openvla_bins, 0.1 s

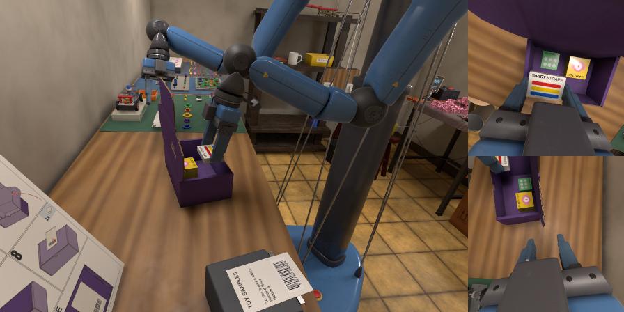R -235 -169 833, 1 100 -6, -90 -2 -43, 45. L -56 -16 681, -31 88 37, -36 -47 81, 69. Base. Camera 441, 7 -87 -48

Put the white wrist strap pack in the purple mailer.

128 128 128 128 128 128 122 126 142 139 128 128 128 178 128 128 128
